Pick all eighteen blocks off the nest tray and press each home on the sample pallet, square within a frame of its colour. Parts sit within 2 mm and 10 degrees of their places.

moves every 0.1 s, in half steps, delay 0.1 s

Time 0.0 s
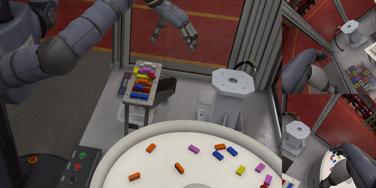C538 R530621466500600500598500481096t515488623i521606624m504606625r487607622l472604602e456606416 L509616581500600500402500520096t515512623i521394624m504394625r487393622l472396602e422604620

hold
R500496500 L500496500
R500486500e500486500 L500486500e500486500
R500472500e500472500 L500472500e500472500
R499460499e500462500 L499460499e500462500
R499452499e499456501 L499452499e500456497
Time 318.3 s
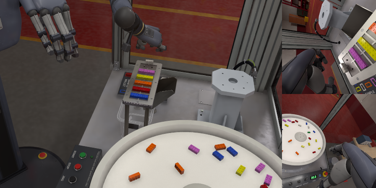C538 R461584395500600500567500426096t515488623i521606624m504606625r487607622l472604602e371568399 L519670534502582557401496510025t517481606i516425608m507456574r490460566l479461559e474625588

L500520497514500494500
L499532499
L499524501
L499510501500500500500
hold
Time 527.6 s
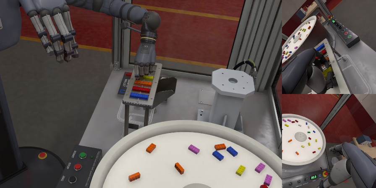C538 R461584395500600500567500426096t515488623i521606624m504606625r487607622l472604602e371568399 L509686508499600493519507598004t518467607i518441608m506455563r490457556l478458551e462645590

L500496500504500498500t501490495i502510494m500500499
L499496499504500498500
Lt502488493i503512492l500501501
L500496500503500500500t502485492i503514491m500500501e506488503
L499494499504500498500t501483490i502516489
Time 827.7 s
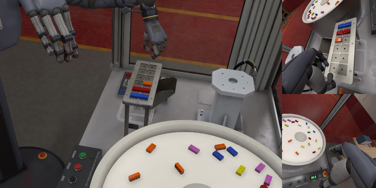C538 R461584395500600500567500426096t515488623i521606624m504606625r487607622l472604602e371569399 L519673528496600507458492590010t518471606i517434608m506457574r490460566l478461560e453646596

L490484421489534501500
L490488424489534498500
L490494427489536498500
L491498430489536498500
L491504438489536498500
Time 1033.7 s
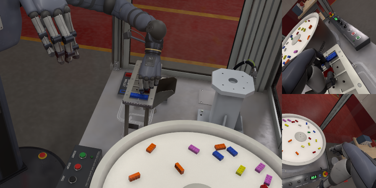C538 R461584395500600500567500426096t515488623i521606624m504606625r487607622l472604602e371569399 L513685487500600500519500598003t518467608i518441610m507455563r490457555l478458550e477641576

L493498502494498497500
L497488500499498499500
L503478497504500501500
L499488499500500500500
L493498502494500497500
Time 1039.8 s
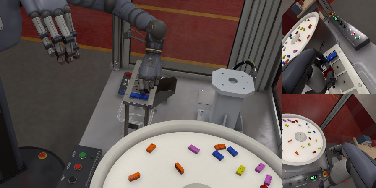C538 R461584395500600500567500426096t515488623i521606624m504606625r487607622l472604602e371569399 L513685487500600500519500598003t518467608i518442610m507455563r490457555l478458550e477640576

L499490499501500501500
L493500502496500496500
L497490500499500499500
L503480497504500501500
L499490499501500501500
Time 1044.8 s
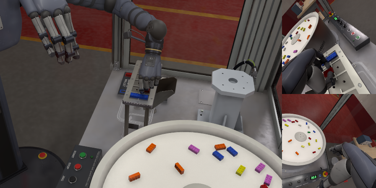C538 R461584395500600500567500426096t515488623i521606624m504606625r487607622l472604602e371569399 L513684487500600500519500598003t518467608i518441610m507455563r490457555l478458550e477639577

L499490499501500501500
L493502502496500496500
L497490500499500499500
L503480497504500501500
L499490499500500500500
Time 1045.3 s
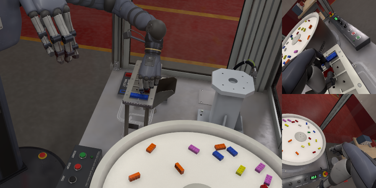C538 R461584395500600500567500426096t515488623i521606624m504606625r487607622l472604602e371569399 L513684487500600500519500598003t518466608i518441610m507455563r490457555l478458550e478639576

L493502502494500497500
L497490500499500499500
L503480497504500501500
L499490499501500501500e504490501
L493502502494498497500
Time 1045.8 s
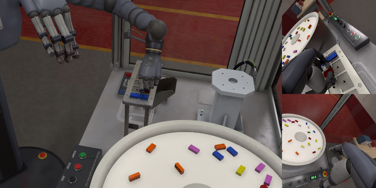C538 R461584395500600500567500426096t515488623i521606624m504606625r487607622l472604602e371569399 L513684487499600502519499598003t518467609i518442610m507455563r490457555l478458550e478639576

L497490500499500499500
L503480497504500501500
L499490499501500501500
L493502502494500497500
L497490500499500499500
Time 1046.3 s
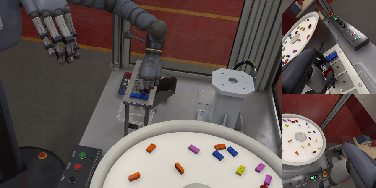C538 R461584395500600500567500426096t515488623i521606624m504606625r487607622l472604602e371569399 L513684487499600501519499598003t518467609i518442610m507455563r490457555l478458550e478638576

L503480497504500501500
L499490499501500501500
L493502502496500496500
L497490500500500497500
L503480497506500503500
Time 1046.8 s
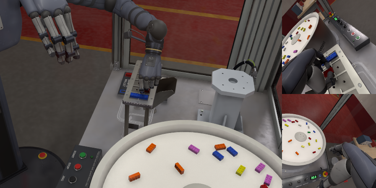C538 R461584395500600500567500426096t515488623i521606624m504606625r487607622l472604602e371569399 L513684487500600499519500598003t518467608i518441610m507455563r490457555l478458550e478638577

L499490499501500501500
L493502502494498497500
L497490500499500499500
L503480497504500501500
L499490499500500500500
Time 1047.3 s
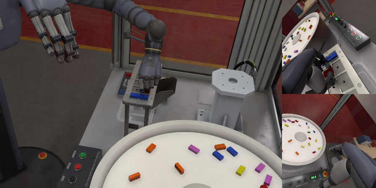C538 R461584395500600500567500426096t515488623i521606624m504606625r487607622l472604602e371569399 L513684487500600500519500598003t518466608i518441610m507455563r490457555l478458550e478638576

L493502502494500497500
L497490500499500499500
L503480497506500503500
L499490499501500501500
L493502502494500497500
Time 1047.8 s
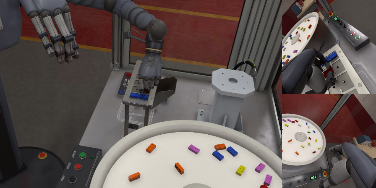C538 R461584395500600500567500426096t515488623i521606624m504606625r487607622l472604602e371569399 L513684487499600502519498598003t518467609i518442610m507455563r490457555l478458550e478638576

L497490500499500499500
L503480497504500501500
L499490499500500500500
L493502502
L497490500
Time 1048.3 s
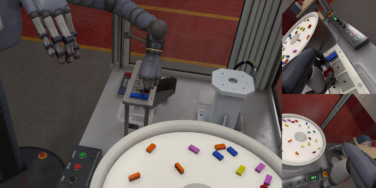C538 R461584395500600500567500426096t515488623i521606624m504606625r487607622l472604602e371569399 L513684487499600501519499598003t518467609i518442610m507455563r490457555l478458550e478638576

L503480497504500501500
L499490499501500501500
L493502502496500496500
L497490500499500499500
L503480497504500501500
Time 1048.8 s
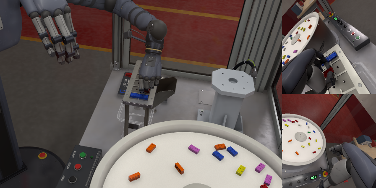C538 R461584395500600500567500426096t515488623i521606624m504606625r487607622l472604602e371569399 L513684487500600500519500598003t518467608i518441610m507455563r490457555l478458550e478638577

L499490499501500501500
L493502502494498497500
L497490500499498499500
L503480497504500501500
L499490499501502501500
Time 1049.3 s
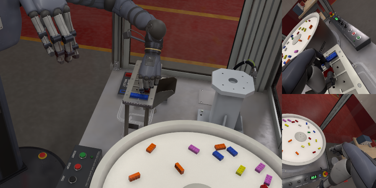C538 R461584395500600500567500426096t515488623i521606624m504606625r487607622l472604602e371569399 L513684487500600500518500598003t518466608i518441610m507455563r490457555l478458550e478638577

L493502502494500497500
L497492500499500499500
L503480497504500501500
L499490499501500501500e506490500
L493502502494500497500
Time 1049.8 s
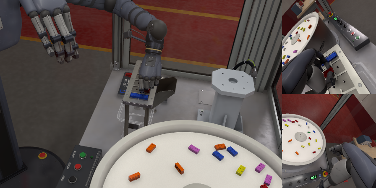C538 R461584395500600500567500426096t515488623i521606624m504606625r487607622l472604602e371569399 L513684487499600501519499598003t518467609i518442610m507455563r490457555l478458550e478638576

L497490500499500499500
L503480497506500503500
L499490499501500501500
L493502502496498496500
L497492500499500499500
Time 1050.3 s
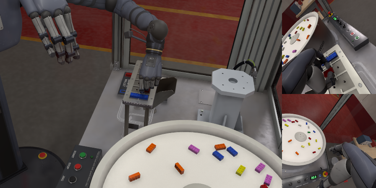C538 R461584395500600500567500426096t515488623i521606624m504606625r487607622l472604602e371569399 L513684487499600501519499598003t518467609i518442610m507455563r490457555l478458550e478637576

L503480497504500501500
L499490499500500500500
L493502502494500497500
L497492500499500499500
L503480497506500503500
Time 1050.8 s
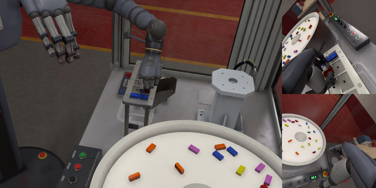C538 R461584395500600500567500426096t515488623i521606624m504606625r487607622l472604602e371569399 L513684487500600499519501598003t518467608i518441610m507455563r490457555l478458550e478637577

L499490499501500501500
L493502502494500497500
L497492500499500499500
L503480497504500501500
L499490499500500500500
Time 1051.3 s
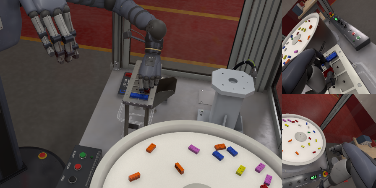C538 R461584395500600500567500426096t515488623i521606624m504606625r487607622l472604602e371569399 L513684487500600500519500598003t518466608i518441610m507455563r490457555l478458550e478637577

L493502502
L497492500
L504480496504500501500
L503484497
L500490500499500499500
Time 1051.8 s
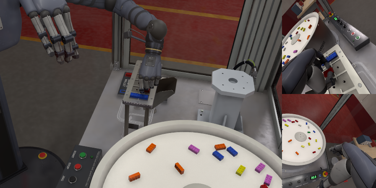C538 R461584395500600500567500426096t515488623i521606624m504606625r487607622l472604602e371569399 L513684487499600502519499598003t518467609i518442610m507455563r490457555l478458550e479638576

L500492500
hold
L500492500499498499500
hold
hold
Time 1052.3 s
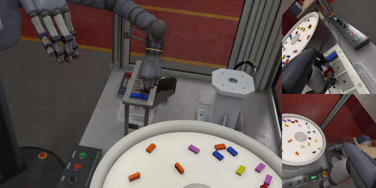C538 R461584395500600500567500426096t515488623i521606624m504606625r487607622l472604602e371569399 L513684487499600501519499598003t518467609i518442610m507455563r490457555l478458550e478637576

L496500502499500499500
L492502503
L497490500501500501500
L504480496504500504500
L499490499500500500500
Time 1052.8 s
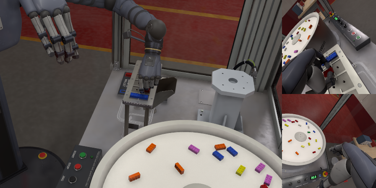C538 R461584395500600500567500426096t515488623i521606624m504606625r487607622l472604602e371569399 L513684487500600501519500598003t518467608i518442610m507455563r490457555l478458550e478637577

L493502502496500496500
L497490500499500499500
L503480497504500501500
L499490499500500500500
L493502502494500497500
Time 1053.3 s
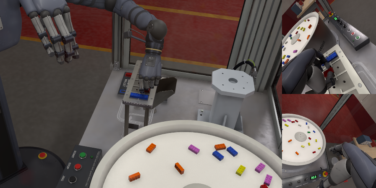C538 R461584395500600500567500426096t515488623i521606624m504606625r487607622l472604602e371569399 L513684487499600502519498598003t518467609i518442610m507455563r490457555l478458550e479637576

L497490500499500499500
L503480497506500503500
L499490499501500501500
L493502502494500497500
L497490500499500499500
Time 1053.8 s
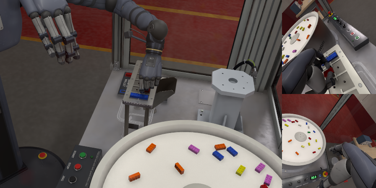C538 R461584395500600500567500426096t515488623i521606624m504606625r487607622l472604602e371569399 L513684487499600502519499598003t518467609i518442610m507455563r490457555l478458550e478637576

L503480497504500501500
L499490499500500500500
L493502502494500497500
L497490500499500499500
L503480497504500501500
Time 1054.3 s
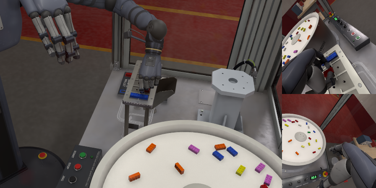C538 R461584395500600500567500426096t515488623i521606624m504606625r487607622l472604602e371569399 L513684487500600499519501598003t518467608i518441610m507455563r490457555l478458550e478637577

L499490499501500501500
L493502502494498497500
L497490500499500499500
L503480497504500501500
L499490499501500501500
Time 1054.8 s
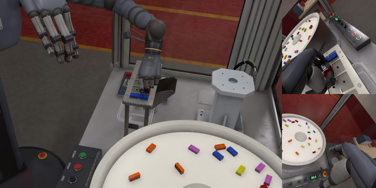C538 R461584395500600500567500426096t515488623i521606624m504606625r487607622l472604602e371569399 L513684487500600500519500598003t518466608i518441610m507455563r490457555l478458550e478637577

L493502502496500496500e496488513
L497490500499500499500
L503480497504500501500
L499490499501500501500
L493502502494500497500
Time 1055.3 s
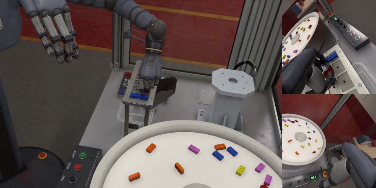C538 R461584395500600500567500426096t515488623i521606624m504606625r487607622l472604602e371569399 L513684487499600502519499598003t518467609i518442610m507455563r490457555l478458550e479637576

L497492500499500499500
L503480497504500501500
L499490499501500501500
L493502502494500497500
L497492500499500499500
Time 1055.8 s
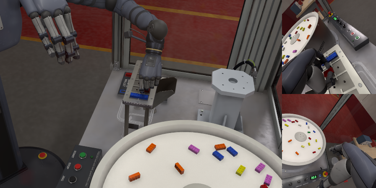C538 R461584395500600500567500426096t515488623i521606624m504606625r487607622l472604602e371569399 L513684487499600501519499598003t518467609i518442610m507455563r490457555l478458550e479637576

L503480497506500503500
L499490499501500501500
L493502502496498496500
L497492500499500499500
L503480497504500501500
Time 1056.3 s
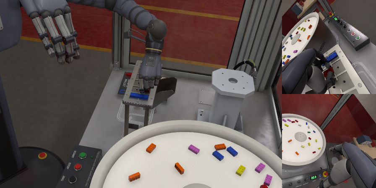C538 R461584395500600500567500426096t515488623i521606624m504606625r487607622l472604602e371569399 L513684487500600500519500598003t518467608i518441610m507455563r490457555l478458550e478636577

L499492499500500500500
L493502502494500497500
L497492500499500499500
L503480497506500503500
L499492499501500501500
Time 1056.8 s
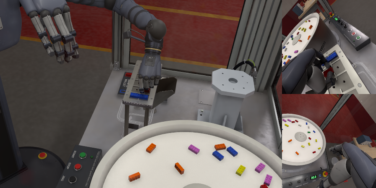C538 R461584395500600500567500426096t515488623i521606624m504606625r487607622l472604602e371569399 L513684487500600500519500598003t518466608i518441610m507455563r490457555l478458550e478636577

L493502502494500497500
L497492500499500499500
L503480497504500501500
L499492499501500501500
L493502502494500497500
